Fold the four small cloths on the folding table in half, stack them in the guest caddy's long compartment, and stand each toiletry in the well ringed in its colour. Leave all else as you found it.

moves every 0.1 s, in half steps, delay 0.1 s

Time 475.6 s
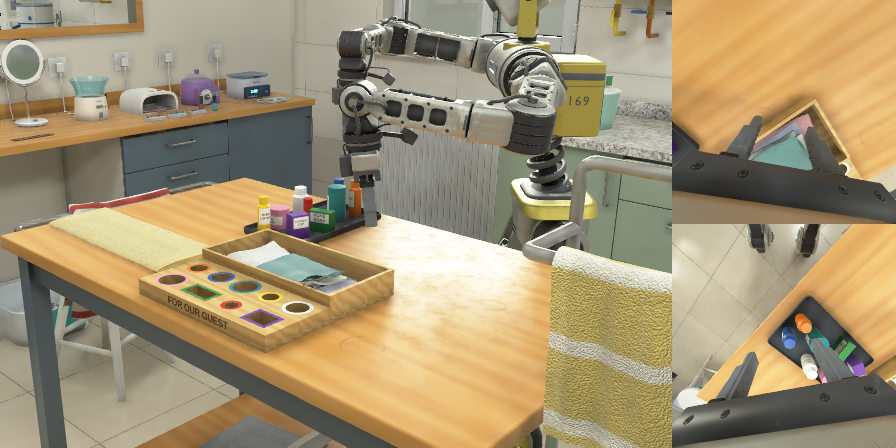C517 R508590705500600499525499403075e534536773 L515603592511599496500496400060e579557579

L499500502 B500500466
B500500454
R500500502 L499500502 B500500443
R500500502 B500500435
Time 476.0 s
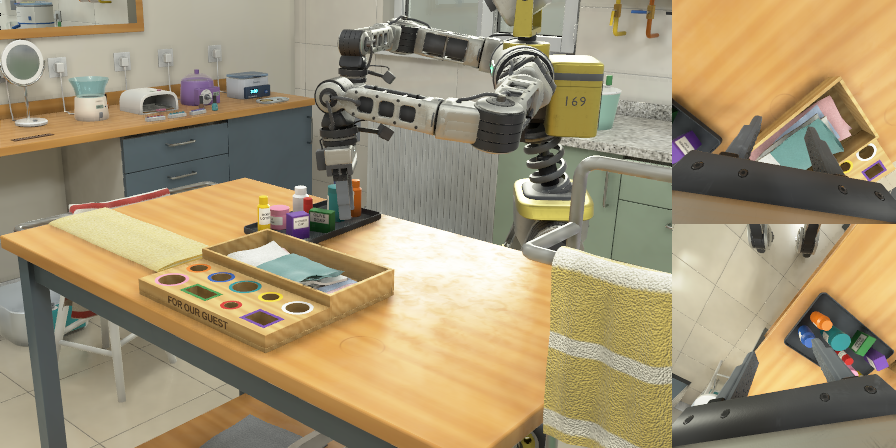C517 R509590715500600499516500401075e541536780 L505603603511599495491496401060e567557584

B500500430
R500500502 B500500429
L498500500 B500500430
B500500433
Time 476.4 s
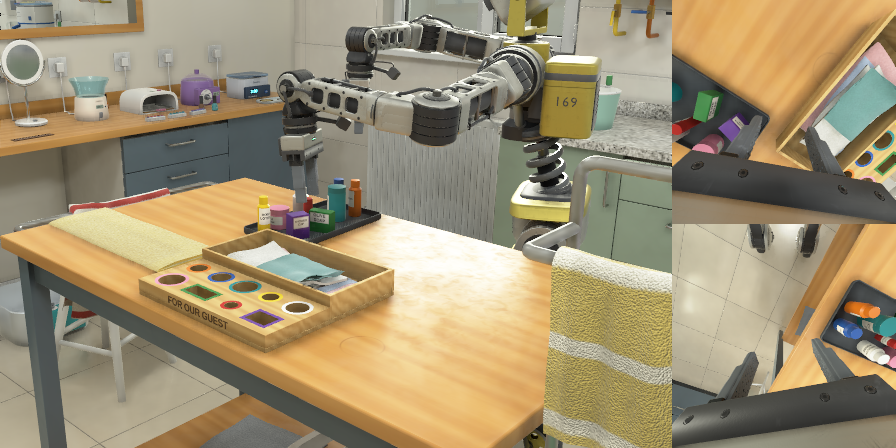C517 R514590741500600499492499400075e558536795 L483603632510599492467496406060e542557597

B500500440
L502500500 B500500449
R500500498 B500500460
L501500498 B500500473
